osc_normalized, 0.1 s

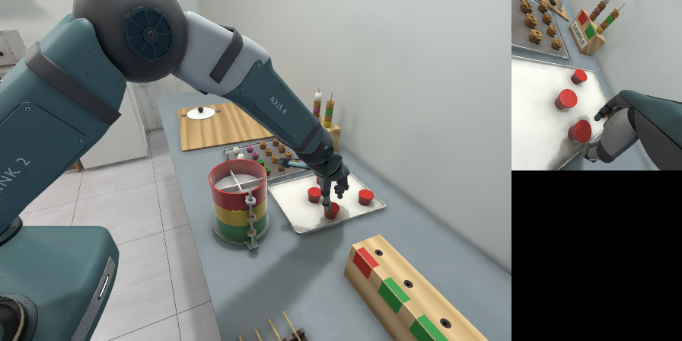R 587 402 909, 11 -12 -99, 65 76 -2, 31, tips 15 15 124, 15 78 125, 6 44 74. Base. Camera 406 -118 1382, -3 81 -58, 100 2 -2

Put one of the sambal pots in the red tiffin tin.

[0.001, -0.002, -0.023, 0.000, 0.000, 0.000, 0.36, 0.000, 0.000, 0.000, 0.000, 0.000, 0.000, 0.000, 0.000, 0.000, 0.000, 0.000, 0.000]
